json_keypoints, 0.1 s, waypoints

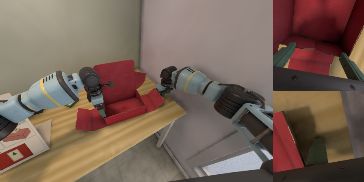R 645 -244 20, 1 3 -100, 27 -96 -2, 0. L 534 155 90, -1 -1 -100, -96 -27 1, 102. Base. Camera 195 -9 517, 73 -7 -68, -10 -100 0
{"right": {"points": [644.4, -247.2, 139.8, 642.7, -234.5, 20.0, 648.0, -253.8, 19.6]}, "left": {"points": [534.8, 156.0, 210.1, 475.1, 138.3, 90.9, 592.2, 171.0, 89.3]}, "base": [0.0, 0.0, 0.000]}

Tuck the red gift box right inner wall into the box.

{"right": {"points": [640.2, -229.2, 148.2, 633.5, -199.7, 31.6, 638.7, -218.8, 28.2]}, "left": {"points": [536.9, 157.4, 199.5, 475.7, 139.4, 81.2, 592.2, 171.9, 77.9]}, "base": [0.1, 0.0, 0.000]}
